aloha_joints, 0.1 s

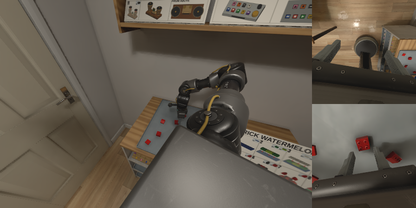R joints 62 94 -96 106 -57 -7 69, 266 -614 54, 0 0 -100, 52 -86 0, 46. L joints 137 6 -134 67 -79 56 138, 586 186 483, 0 0 -100, 0 -100 0, 110. Torso joints 808. Base. Head -54 41. Camera 100 -68 692, 44 -61 -66, -81 -58 0
[2.386, 0.103, -2.332, 1.178, -1.375, 0.978, 2.415, 1.00, 1.090, 1.641, -1.675, 1.845, -0.998, -0.117, 1.197, 0.42, 0.808, 0.000, 0.000, 0.000, -0.950, 0.721]

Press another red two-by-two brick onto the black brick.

[2.387, 0.104, -2.330, 1.180, -1.375, 0.977, 2.417, 1.00, 1.088, 1.607, -1.669, 1.834, -1.004, -0.125, 1.213, 0.42, 0.808, 0.000, 0.000, 0.000, -0.948, 0.721]
